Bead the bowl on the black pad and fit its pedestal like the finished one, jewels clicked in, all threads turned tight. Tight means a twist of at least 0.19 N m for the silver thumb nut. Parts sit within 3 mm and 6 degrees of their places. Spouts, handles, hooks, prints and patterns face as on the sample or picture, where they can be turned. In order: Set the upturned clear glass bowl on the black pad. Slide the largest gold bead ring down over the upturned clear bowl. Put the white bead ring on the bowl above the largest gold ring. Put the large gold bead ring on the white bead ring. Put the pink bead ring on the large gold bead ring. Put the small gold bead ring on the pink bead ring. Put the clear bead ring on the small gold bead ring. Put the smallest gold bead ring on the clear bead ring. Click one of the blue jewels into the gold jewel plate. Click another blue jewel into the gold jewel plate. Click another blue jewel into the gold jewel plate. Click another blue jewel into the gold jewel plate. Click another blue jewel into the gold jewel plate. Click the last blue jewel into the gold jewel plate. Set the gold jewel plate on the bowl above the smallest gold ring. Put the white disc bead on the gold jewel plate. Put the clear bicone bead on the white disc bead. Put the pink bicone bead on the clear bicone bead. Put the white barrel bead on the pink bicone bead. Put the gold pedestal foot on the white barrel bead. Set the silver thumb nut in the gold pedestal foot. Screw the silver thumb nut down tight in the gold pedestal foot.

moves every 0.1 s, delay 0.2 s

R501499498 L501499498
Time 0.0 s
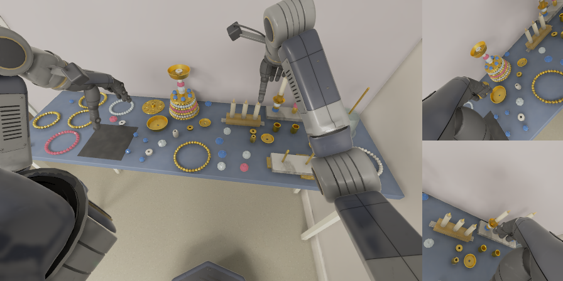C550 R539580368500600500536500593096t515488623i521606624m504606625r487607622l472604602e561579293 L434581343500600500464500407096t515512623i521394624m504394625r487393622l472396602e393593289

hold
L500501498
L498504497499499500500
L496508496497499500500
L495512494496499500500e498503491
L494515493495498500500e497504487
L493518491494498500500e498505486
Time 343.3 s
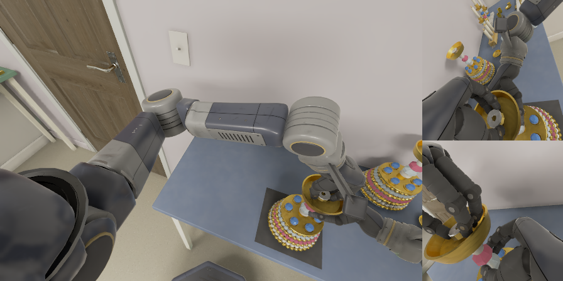C550 R563620294409541510511500599022t516528623i524563625m507567625r490543556l478542551e612586187 L562599293499600500400499492023t515473624i524435625m506433625r490460563l479460557e472573332

L498499500499548499500
L498499500500548499500t500489497m500506498r500499497l500499498
L498499499500539499500
L499499499500525500500t500490497i499506498m500505498e519493494
L499498499500514500500t500495499i499502499m500502499r500501500
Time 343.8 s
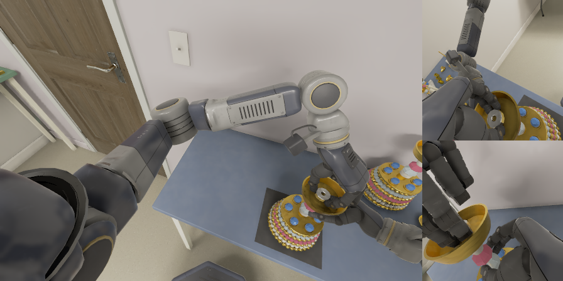C550 R563620294409541510511500599022t516528623i525563625m507567625r490543556l478542551e612586187 L561600294500600500440500580023t516473624i524436625m506434625r490460559l479460553e478576329

L498498499501506500500t500499500i500499500m500499500r500501501l500501501
Lt500501500i500498500m500498500
L499498500500499500500t500502500i500497500m500497500
L499498500500494500500t500503500i500496500m500496500
L499498500500487500500t500505500i500493500m500495500r500500502l500500502
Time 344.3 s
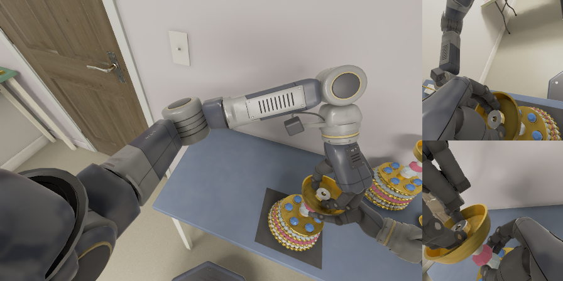C550 R563620294409541510511500599022t516528623i525563625m507567625r490543556l478542551e612586187 L561599293500600500463500593026t516475624i524435625m506433625r490460558l478460553e484574327

L499499499500475500500t500503500r500500503l500500503e480504507
L498500499500461500500r500500503l500500503
L498500499501454500500l500500503
L499499499500452500500r500500502e478493508
L500499499500452499500r500500502
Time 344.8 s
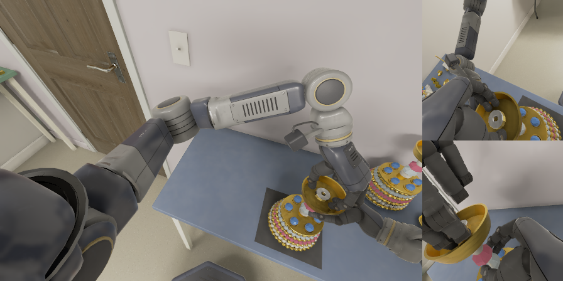C550 R563620294409541510511500599022t516528623i525563625m507567625r490543556l478542551e612586187 L561599294499600500430499572037t515479624i524427625m506427625r490460561l478460556e476576330

L499500499500454499500r500500502l501500501
L499500499500454500500r500500502l501500501
L500499499500452500500
L500499499500451500500r500500502l500500501e532482492
L500499499500452500500
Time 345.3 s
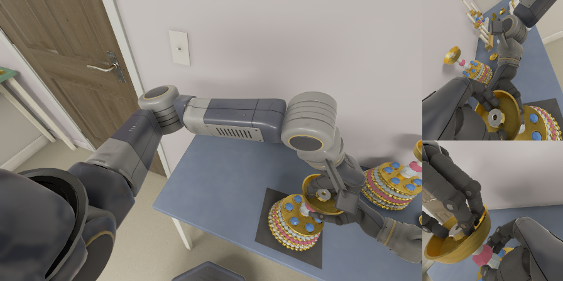C550 R564620294409541510511500599022t516528623i525563625m507567625r490543556l478542551e612586187 L561599293499600500400499490037t515480624i524427625m506427625r490460564l479461558e472569332

L500499500500460500500r500499501
L499499500500473500500e522493490
L498500500500486500500
L498500500500495500500
hold
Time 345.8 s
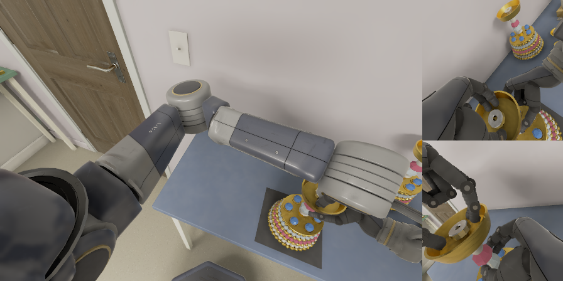C550 R563620294409540510511500599022t516528623i525563625m507567625r490543556l478542551e612586187 L562599293500600500436500424037t515480624i524427625m506427625r490460566l478461559e488563326

L499499499
Lm500501500
L499500499500499500500t500496500i500504500m500505500
L499502499
Lt500496500i500505500m500505500
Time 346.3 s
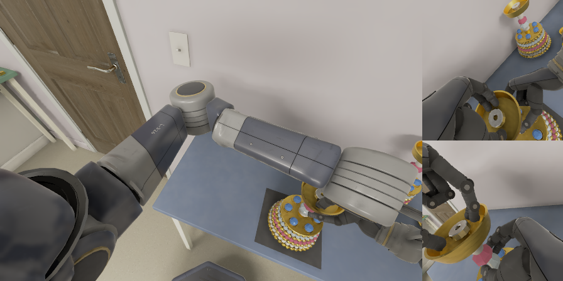C550 R563621294409541510511500599022t516528623i525563625m507567625r490543556l478542551e612586187 L562599293500600500439500421037t515479624i524427625m506428625r490460566l478460559e490564326

L499501499500501500500t499496500i500505500m500501500
L499500499500505500500m500499500
L499500499500511500500t500497500i499505500m500499500
L498500499500524500500t500496500i499499500
Rt496513496i499497499 L498500500500538500500t500498499i499502499m500502499e467507514
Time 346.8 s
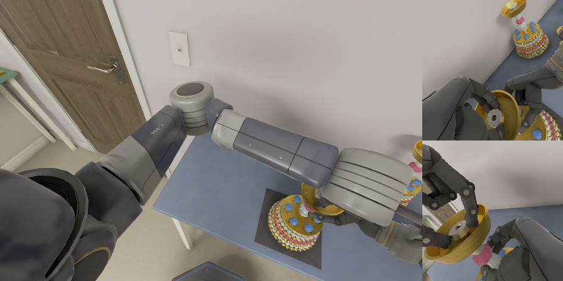C550 R563621294409541510511500599022t516528623i525563625m507567625r490543556l478542551e612586187 L562600293500600500435500424027t515474624i524433625m506431625r490460566l478460559e489564326

L498500500500546500500t500494499i499504499m500505499r500500498l500500498
L498499500500548500500t500490497i499507498m500507498r500500497
L498499501500547500500t500489497l501500497e473515506
L499499501499547499500t499488497i500507498m500506498r500500497
L499499501499547499500i500506499r500500497l501499498
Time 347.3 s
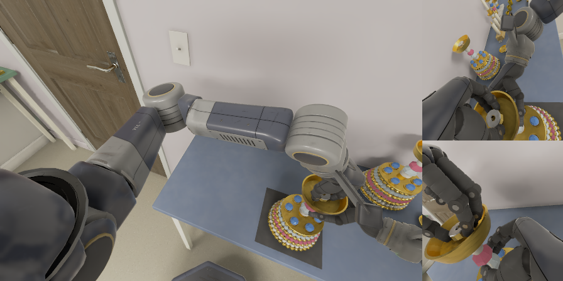C550 R564620294409541510511500599021t516528623i524563625m507567625r490543556l478542551e612586187 L562600293499600500401499490023t516472624i523435625m506432625r491460564l478460558e474568332

L499498501499547499500l500500498
L499499500500548500500r499500497l500500498
L500499500500549500500e527499492
R499501499 L500498500499542499500t498488497r500499497l500499498
L500498499499528499500
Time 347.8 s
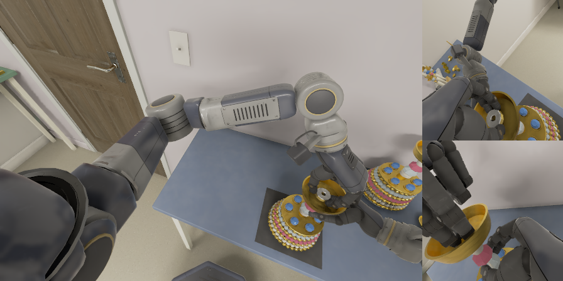C550 R564620294409541510511500599021t516528623i524563625m507567625r490543556l478542551e612586187 L561600293499600501430499572023t516472624i524435625m506432625r490460560l479460554e474575330

L500498499500516500500t499494498i499503499m500503499r500500499l500500499
L499498499500508500500t501500500i500499500m500499500r500501501l500501501
Lt500501500i500498500m500498500
L499498499500499500500t500502500i500497500m500497500
L499498499500495500500t499503500i500496500m500496500
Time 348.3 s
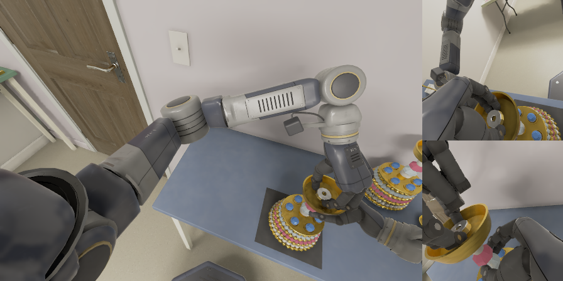C550 R564620294409541510511500599021t516528623i524563625m507567625r490543556l478542551e612586187 L561599294500600500463500593025t517474624i524435625m506432625r490460559l478460553e483573327

L499498499500489500500t499505500i500494500m500495500r500500502l501500502
L498499499500478500500i500495500m500495500r500500503l500500502e483500507
L498499499500464500500m500496500r500500504
L498499499500455500500m500497500r500499503l500500502
L499500499500452500500r500499503
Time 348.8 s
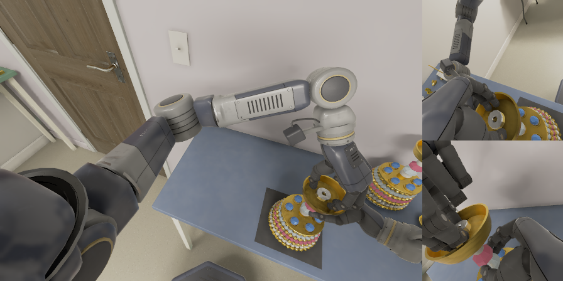C550 R563620294409541510511500599021t516528623i524563625m507567624r490543556l478542551e612586187 L561599293500600500440500580037t516479624i524428625m507426625r490460561l478460555e479574329

L499499499500452500500t499500500m500500501r500500502l500500502e486485506
L499499499500453500500m500501500r500500502l500500502
L499500499500454500500
L499500499500453500500
L500499499500452500500m500501500l501500501e531482492
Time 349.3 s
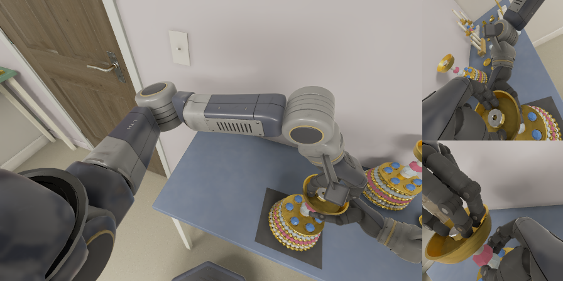C550 R564620294409541510511500599021t516528623i524563625m507567624r490543556l478542551e612586187 L561599293499600500400499502038t515480624i524427625m507425625r490460565l478460558e470569333

L500499499500451499500m500502500
L500499500500457499500e537487485
L499499500500471500500
L498499500500484501500
L498499500500493500500
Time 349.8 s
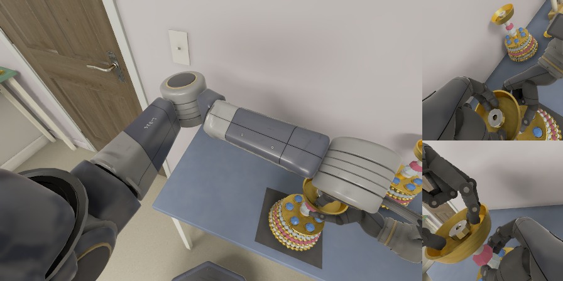C550 R564619294409541510511500599021t516528623i524563625m507567625r490543556l478542551e612585187 L562598293501600500432500427037t515480624i524427625m507427625r490459566l479460559e485560328

L499499499500498500500
L499500499
hold
Lt500495500i500505500m500504500
L499502500500499500500
L499503500t500495500i500505500m500504500
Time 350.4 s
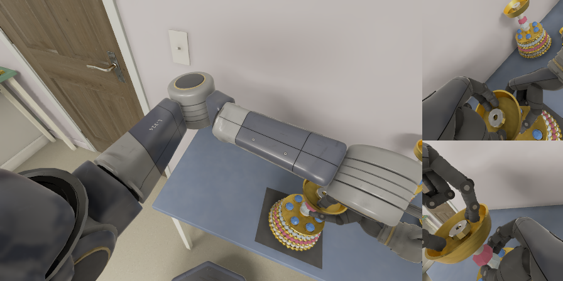C550 R564619294409541510511500599021t516528623i524563625m507567624r490543556l478542551e612585187 L562598293500600500439500421037t515480624i524427625m507427625r490459566l479460559e489559326

L499501499500500500500t500496500i500505500m500504500
L499500499500504500500t500496500i500505500m500504500
L499500499500511500500t500496500i499500500m500499500
L498500499500521500500t500496499i499502499m500501499
L498500499500535500500t501491498i499504499m500504499r500500497l500500498e467506515
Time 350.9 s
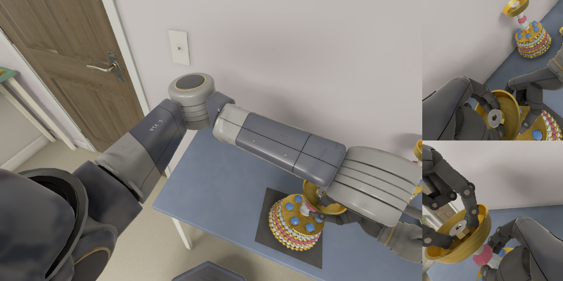C550 R564619294409541510511500599021t516528623i524563625m507567624r490543556l478542551e612585187 L562599293500600500439500421026t515474625i524433626m507432625r490459566l479460559e489560326

L498500500500544500500t501489497i499507498m500507498
L497499500499547500500t500488497l500500497
L498499500499548500500t499487497i499507498m499507498r500500497e471517507
L499500500500547499500t499488497l501500498
L499499500500546499500r499500497l501499498
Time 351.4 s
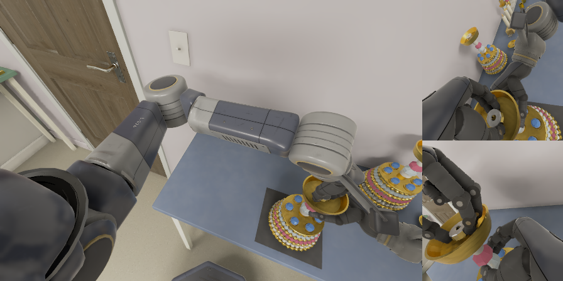C550 R564620294409541510511500599021t516528623i524563625m507567624r490543556l478542551e612586187 L562599293499600500403499477024t516472624i523434625m507432625r491459563l479460557e474565332

L499499500499546500500
Rt495513496i500498499 L499499500499547500500r500500497l500500498
L499499500500548499500e525505492
L499499499500544499500t498487496i500506499r500499497l500500498
L499499499499532500500
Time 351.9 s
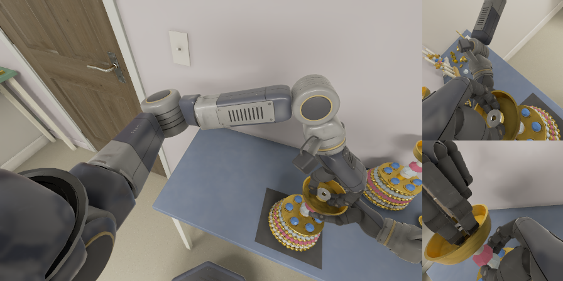C550 R564620294409541510511500599021t516528623i524563625m507567624r490543556l478542551e612586187 L562600293499600500421499561023t516472624i523435625m506433625r490460560l479460554e473573331

L500499499499519500500t499491498i500504499m500504499r500500499
L499499499500510500500t500498500i499500500m500501500r500501501l500500501
Lt500501500i499498500m500499500e504496499
L499499499t500502500i499497500m500497500
L499498499500497501500t500503500i500496500m500496500
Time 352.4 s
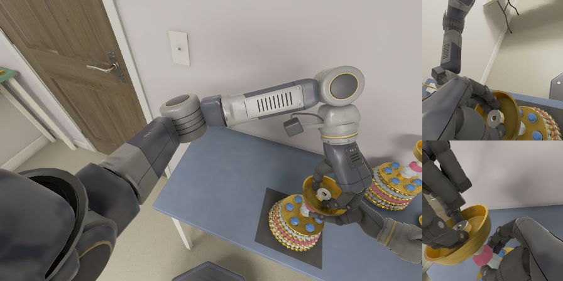C550 R564620294409541510511500599022t516528623i524563625m507567624r490543556l478542551e612586187 L562600294501600499462501593024t516474625i524435625m506433625r490459557l479460552e483573328

L499498499500491500500t500505500i500495500m500495500r500500501
L498498499501482500500t499505500i500496500r500500502l501501503
L498499500501467500500t499503500i500497500r500499504l501502503e476500509
L498500500500456500500t499501500m501499500r500500504l501502503
L498499499500454500500r500500504l500501502
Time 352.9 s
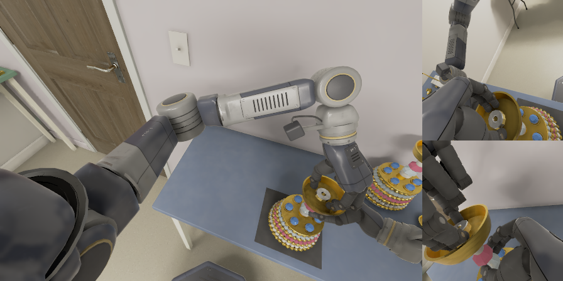C550 R563620294409541510511500599022t516528623i524563625m507567624r490543556l478542551e612586187 L562599293500600500450500586035t516479625i523429625m506428625r490460559l479460554e480573329

L499499498500454500500t500499500r500500504l500500502
L499500498500454500500r500500502e495495502
L499500499499454499500r500500502
L500499499499453499500l500499501
L500499499500452500500
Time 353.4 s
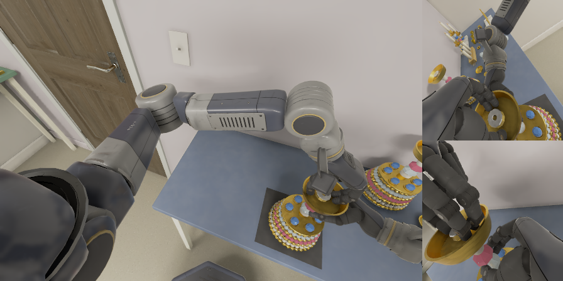C550 R564620294409541510511500599022t516528623i524563625m507567624r490543556l478542551e612586187 L562599293499600501402499518037t515480625i523427625m507427625r491460565l479462558e470570333

L500499499500452500500e535480490
L499499500500454500500l500500501e538478486
L499499500501465500500
L499499500501478500500
L499499500500490500500
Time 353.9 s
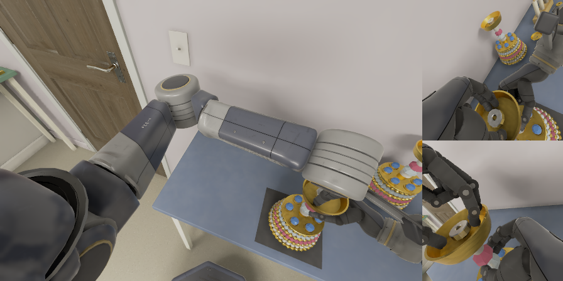C550 R564620294409541510511500599022t516528623i524563625m507567624r490543556l478542551e612586187 L562599293500600499424500435037t515479625i523427625m507427625r491460566l479461559e484561329

hold
L498500500
L498500500500500501500
hold
L499499499500500500500
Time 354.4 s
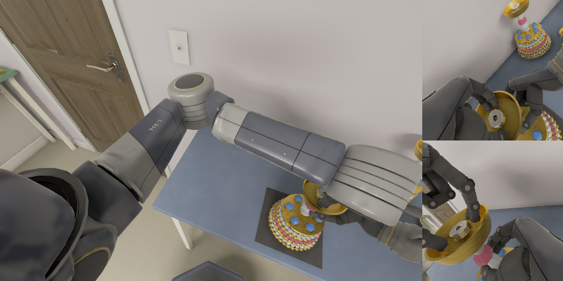C550 R564619294409541510511500599022t516528623i524563625m507567624r490543556l478542551e612585187 L562598293500600500439500421037t515479625i523427625m507427625r491460566l478461560e489559326

L499500499t500495500i500504500m500504500
L499501499500499500500t500494500i500505500m500505500
L499502499500498500500t500494500i500505500m500505500
L499501499500500500500t500495500i500505500m500505500
L499500499500503500500t500495500i500505500m499500500
